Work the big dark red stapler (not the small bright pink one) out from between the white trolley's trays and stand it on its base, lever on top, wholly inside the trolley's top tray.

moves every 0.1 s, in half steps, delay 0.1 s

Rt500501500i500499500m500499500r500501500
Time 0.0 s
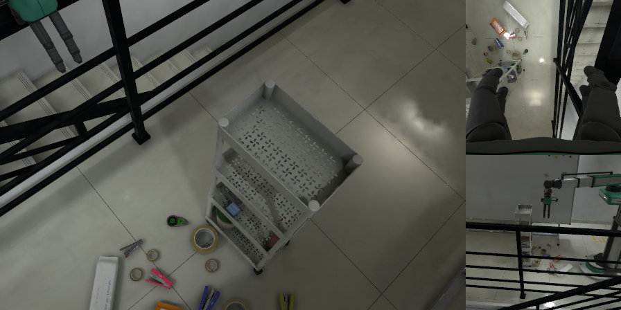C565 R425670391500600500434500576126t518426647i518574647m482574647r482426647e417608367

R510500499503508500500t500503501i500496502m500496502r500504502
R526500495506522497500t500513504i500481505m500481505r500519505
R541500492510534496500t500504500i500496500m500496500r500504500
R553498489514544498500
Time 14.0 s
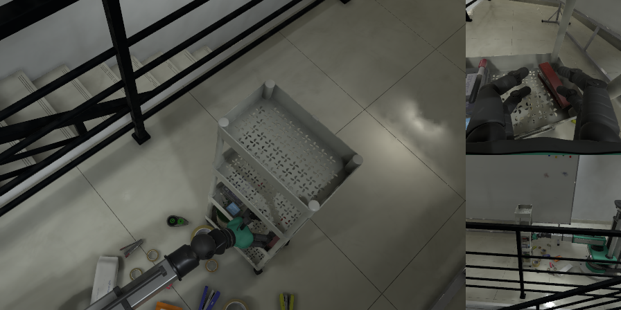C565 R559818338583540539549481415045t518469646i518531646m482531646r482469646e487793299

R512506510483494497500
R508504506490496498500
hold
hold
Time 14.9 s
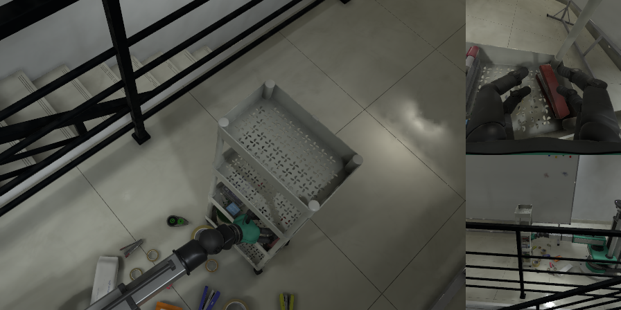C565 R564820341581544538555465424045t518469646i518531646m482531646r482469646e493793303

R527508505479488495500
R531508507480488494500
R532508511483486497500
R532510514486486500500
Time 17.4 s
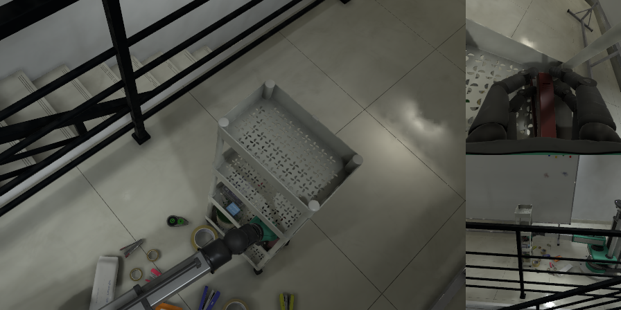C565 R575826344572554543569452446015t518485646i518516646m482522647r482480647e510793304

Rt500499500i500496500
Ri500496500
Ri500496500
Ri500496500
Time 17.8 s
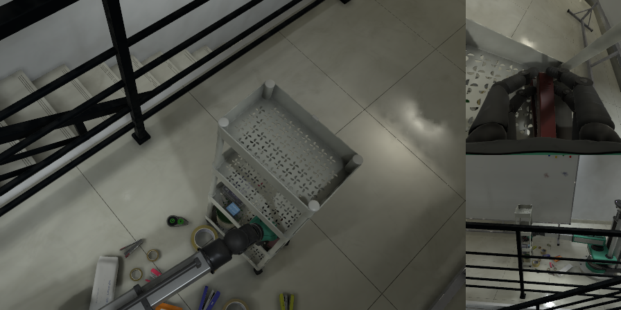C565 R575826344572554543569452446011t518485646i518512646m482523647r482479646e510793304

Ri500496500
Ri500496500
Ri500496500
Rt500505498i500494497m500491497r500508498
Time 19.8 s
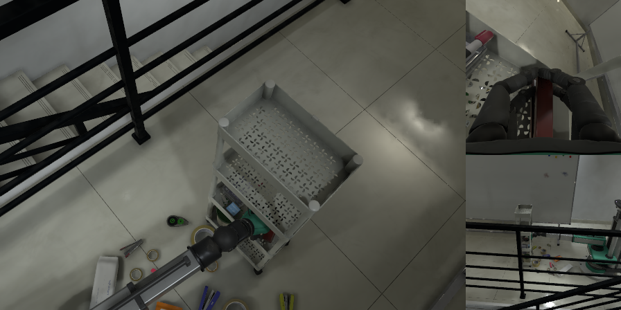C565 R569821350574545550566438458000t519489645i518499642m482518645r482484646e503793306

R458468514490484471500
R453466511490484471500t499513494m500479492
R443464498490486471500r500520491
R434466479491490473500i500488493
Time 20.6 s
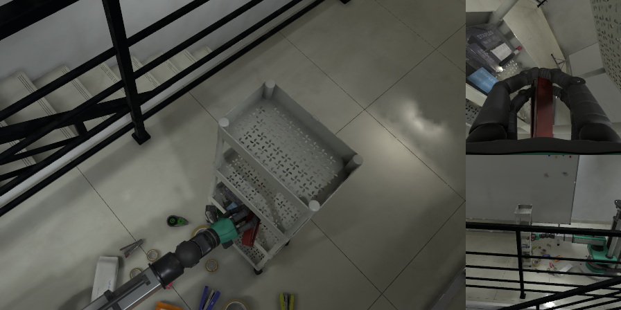C565 R544808345577524559547415474000t519489645i518499642m482518645r482484646e477793294

R454512436522508523500
R459510445522508526500
R466510452520506525500
R470508457519506520500
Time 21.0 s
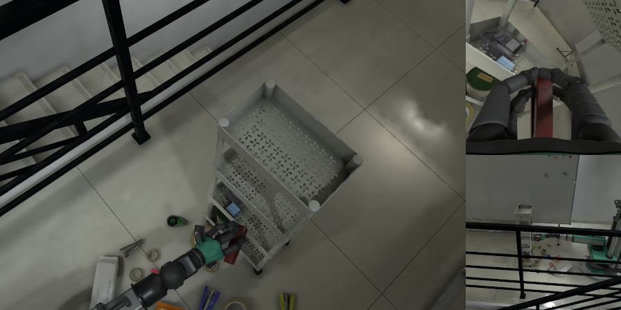C565 R532810329575528560560432457000t519489645i518499642m482518645r482484646e466793280

R473508465518506519500
R478506471515506516500
R489504483508504509500
hold
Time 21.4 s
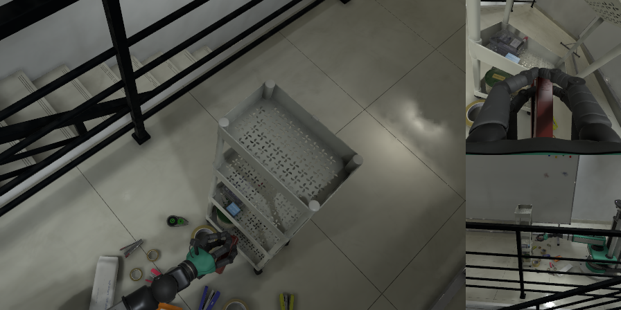C565 R527812322574531560566447447000t519489645i518499642m482518645r482484646e460793272

R500502500
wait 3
R500498500
R500494500
R500488500
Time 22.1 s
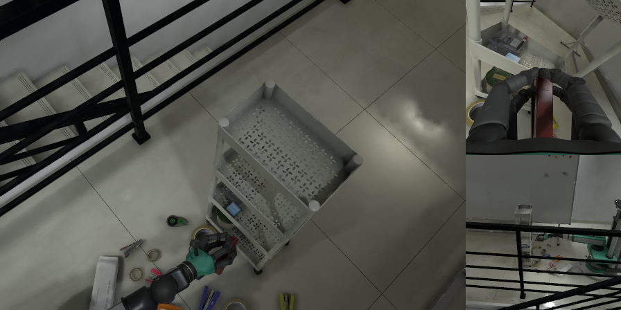C565 R527811322574531560566447446000t519489645i518499642m482518645r482484646e460793272

R500482500e500482500
R500474500e500476500
R500468500e499470499
R500462500e499464499
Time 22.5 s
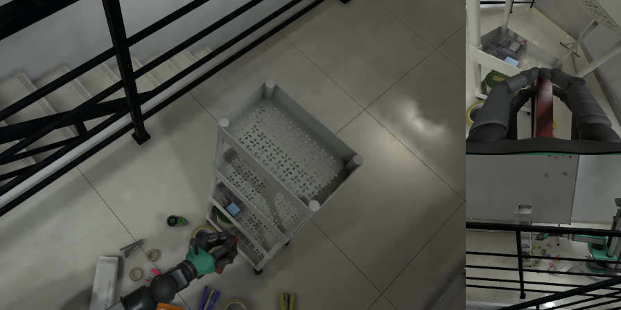C565 R527807322574531560565447446000t519489645i518499642m482518645r482484646e460789272

R500456500e499460499
R500452500e499458499
R499446499e497458497
R499444499e497458497
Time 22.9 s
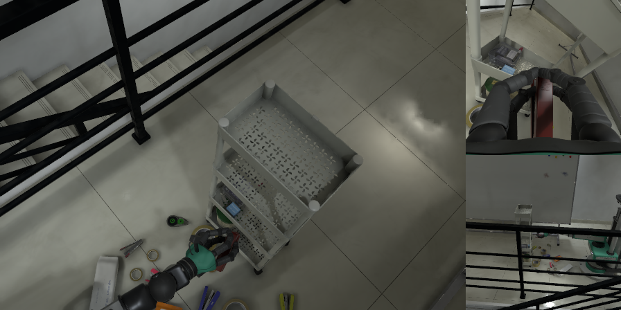C565 R527798322574530560565447446000t519489645i518499642m482518645r482484646e460780272

R500446500e499458499
R500452500e500458500
R500452500e500458500
R500452500e500458500
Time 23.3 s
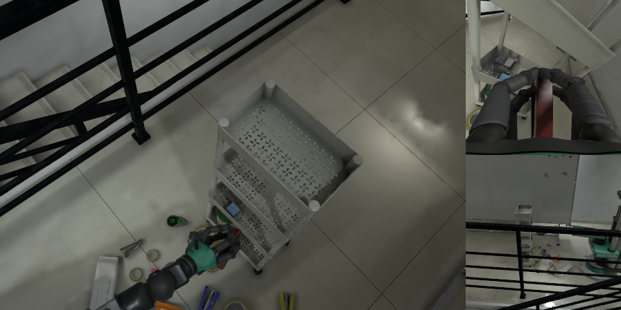C565 R527787322574529560565447446000t519489645i518499642m482518645r482484646e460770271

R500452500e500458500
R500450500e500458500
R500450500e500458500
R500450500e500458500
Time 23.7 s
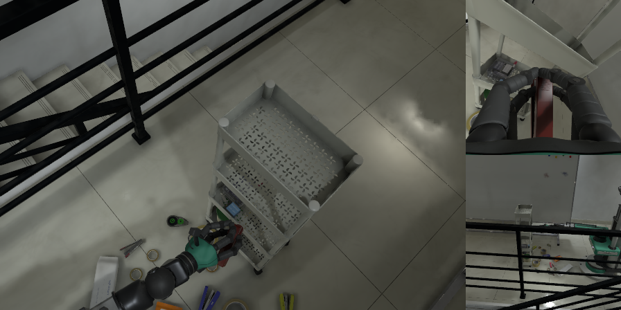C565 R527776322574529560565447446000t519489645i518499642m482518645r482484646e460760271

R500454500e500458500
R500452500e500458500
R500450500e500458500
R500450500e500458500
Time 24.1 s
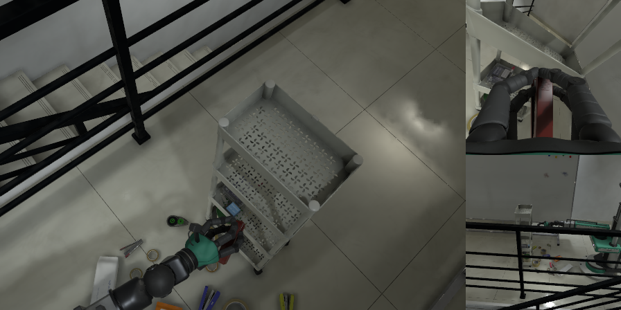C565 R527766322574529560565447446000t519489645i518499642m482518645r482484646e460750272

R500450500e500458500
R500454500e500458500
R500454500e500458500
R500450500e500458500
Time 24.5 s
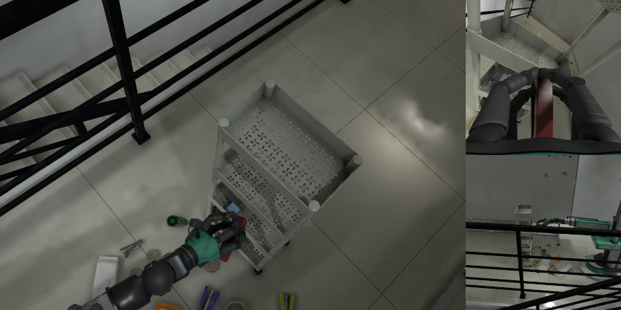C565 R527756322574529560565447446000t519489645i518499642m482518645r482484646e460740272

R500450500e499458499
R500452500e499458499
R500452500e500458500
R500452500e500458500
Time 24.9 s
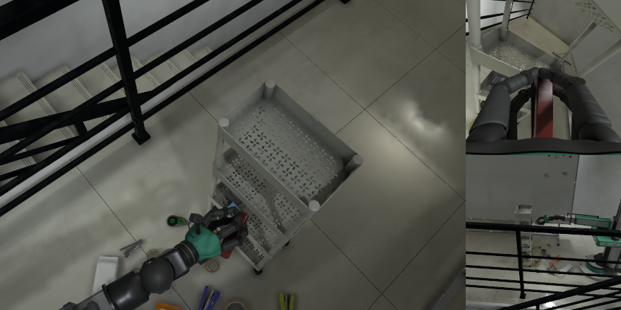C565 R527746322574529560565447446000t519489645i518499642m482518645r482484646e460730272

R500450500e499458499
R500452500e499458499
R499452499e499458499
R499452499e499458499
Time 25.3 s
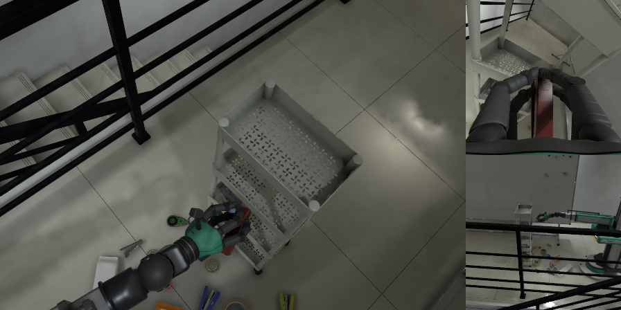C565 R527736322574529560565447446000t519489645i518499642m482518645r482484646e460720272

R500450500e500458500
R500450500e500458500
R500452500e500458500
R500454500e500458500
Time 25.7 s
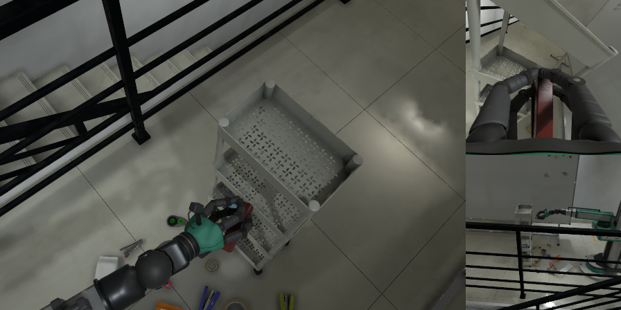C565 R527726322574529560565447446000t519489645i518499642m482518645r482484646e460710271

R500454500e500458500
R500456500e500458500
R500462500e501458501
R500468500e501464501
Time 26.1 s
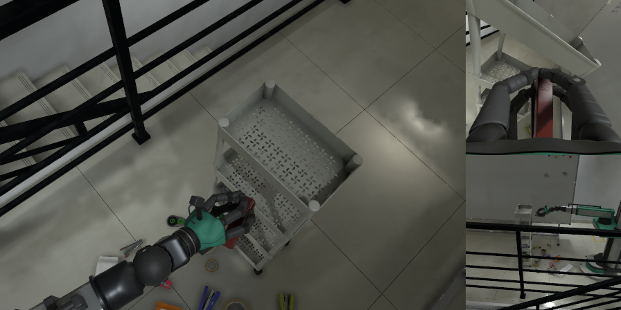C565 R527718322574529560565447446000t519489645i518499642m482518645r482484646e460700272

R500476500e500476500
R500486500e500486500
R500492500
hold
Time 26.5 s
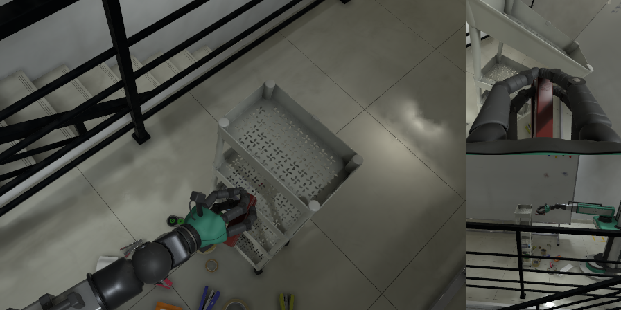C565 R527712322574531560566447446000t519489645i518499642m482518645r482484646e460693272

hold
hold
R500496500
R500488500e500488500
R500476500e500476500
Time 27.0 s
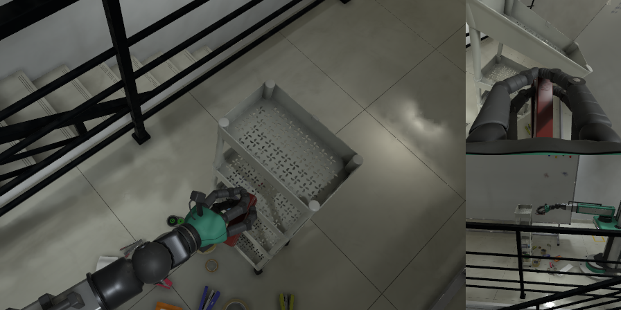C565 R527712322574530560565447446000t519489645i518499642m482518645r482484646e460693272

R500462500e499464499
R499448499e499458499
R499444499e497456497
R500448500e499458499
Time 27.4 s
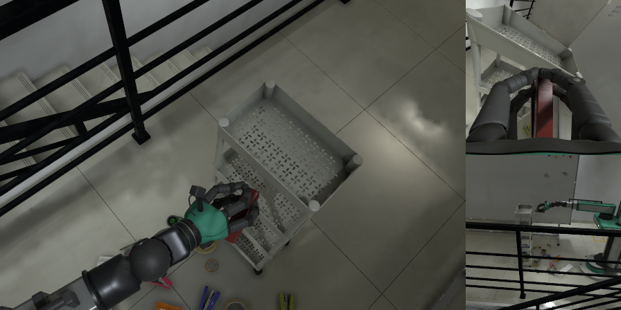C565 R526702322574529560565447446000t519489645i518499642m482518645r482484646e460685272

R501448501e500458500
R500450500e500458500
R500452500e499458499
R500454500e500458500
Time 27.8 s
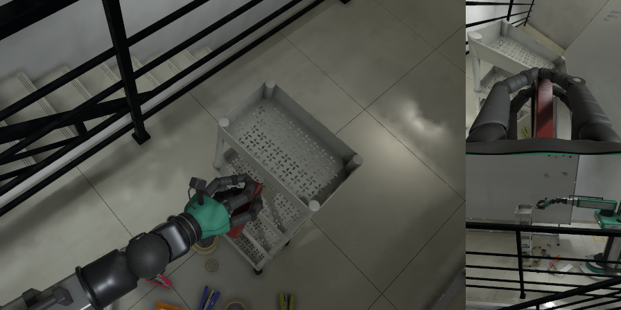C565 R527692322574529560565447446000t519489645i518499642m482518645r482484646e460675272

R500464500e501458501
R500480500e501474501
hold
hold
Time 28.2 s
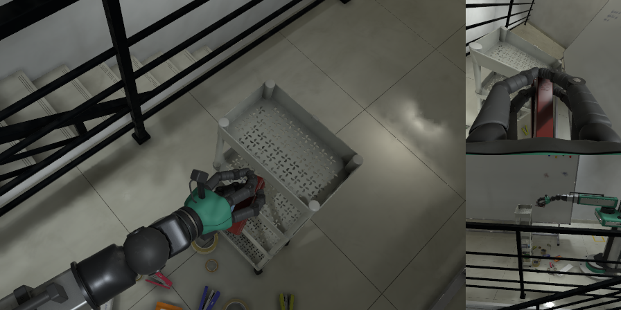C565 R527685322574531560566447446000t519489645i518499642m482518645r482484646e460667272

hold
hold
R516494520497498494500
R534490545496496490500
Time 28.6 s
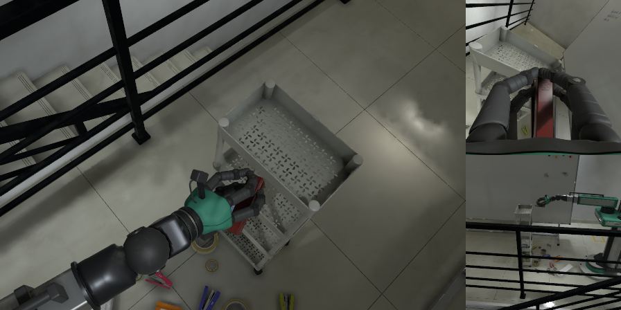C565 R527685322574530560565446447000t519489645i518499642m482518645r482484646e460667272

R546488558493496487500
R552486564493496484500
R556486571495496486500
R558488577493496487500
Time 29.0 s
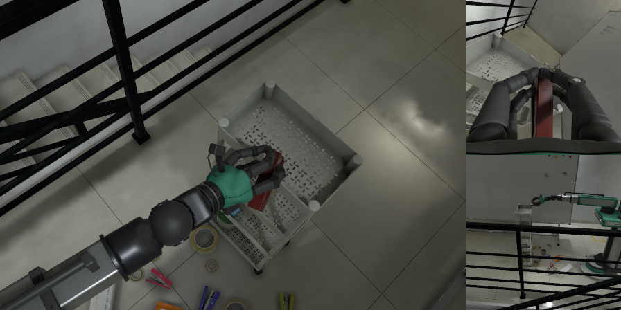C565 R538683336575525561561437451000t519489645i518499642m482518645r482484646e469667283

R558496580492496491500
R555506580493494498500
R547524574493494510500
R537542566492496521500
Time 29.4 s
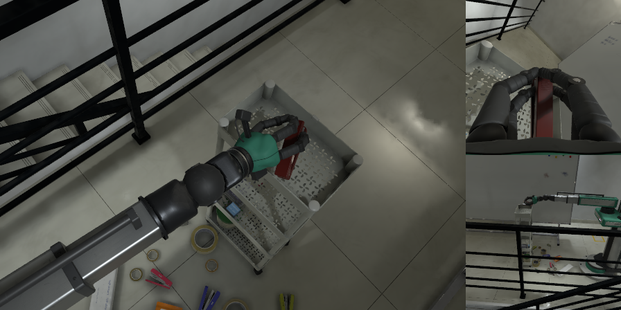C565 R550683354573526563560433457000t519489645i518499642m482518645r482484646e483667299

R524548549492498527500
R513546532492500527500
R504540519495500524500
R501536513495500521500
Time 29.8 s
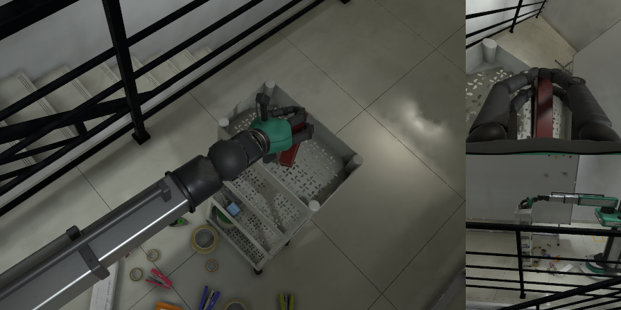C565 R555693364566543561573443461000t519489645i518499642m482518645r482484646e494667310

R501528507495502518500
R500522506495502513500
R500512503498500507500
hold
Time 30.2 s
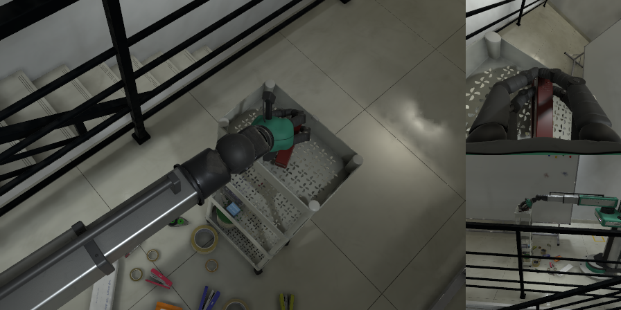C565 R555699365561552559579451462000t519489645i518499642m482518645r482484646e497667313

hold
hold
R500506500
R500518500e500518500
R500528500e500528500
